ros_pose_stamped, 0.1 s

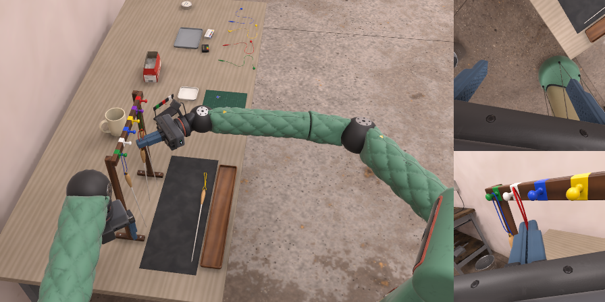R 892 324 368, 0 100 -1, 100 0 0, 0. L 558 533 440, 0 0 -100, 0 -100 0, 110. Camera -73 574 1398, 58 -33 -74, -49 -87 0
right_pose: {position: {x: 0.8920, y: 0.3239, z: 0.3680}, orientation: {x: -0.501, y: -0.502, z: -0.498, w: 0.499}}
right_gripper: {position: 0.0002}
left_pose: {position: {x: 0.5582, y: 0.5326, z: 0.4398}, orientation: {x: 1.000, y: 0.000, z: -0.001, w: 0.001}}
left_gripper: {position: 0.1100}

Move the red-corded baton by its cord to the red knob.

right_pose: {position: {x: 0.9073, y: 0.3033, z: 0.3667}, orientation: {x: -0.497, y: -0.503, z: -0.498, w: 0.502}}
left_pose: {position: {x: 0.5583, y: 0.5326, z: 0.4397}, orientation: {x: 1.000, y: 0.000, z: 0.000, w: 0.000}}
